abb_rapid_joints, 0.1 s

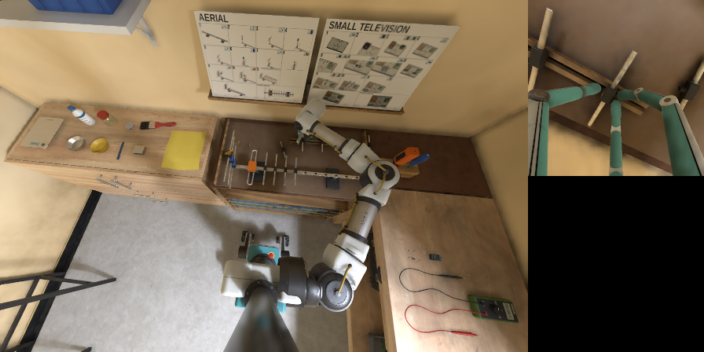R joints 106 30 -102 82 91 -78 -38, 754 -156 42, 14 0 -99, 0 100 0, 21, tips 0 -33 200, 8 4 200, -8 4 199. Torso joints 236. Base. Camera 165 0 932, 36 4 -93, 10 -99 0
MoveAbsJ [106.4,30.0,-101.7,82.3,91.3,-78.5,-37.6], vmax, fine, tool0;
g_MoveTo 20.8;
Set_thumb [0.0,-33.0,199.6];
Set_index [7.6,4.2,199.8];
Set_middle [-7.5,4.3,199.1];
Set_torso [236.0];
Set_base [0.0,0.0,0.0];

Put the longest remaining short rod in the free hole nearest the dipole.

MoveAbsJ [105.9,29.8,-101.8,81.7,90.9,-78.0,-37.9], vmax, fine, tool0;
g_MoveTo 20.5;
Set_thumb [0.0,-33.2,199.7];
Set_index [7.6,4.1,199.9];
Set_middle [-7.5,4.2,199.1];
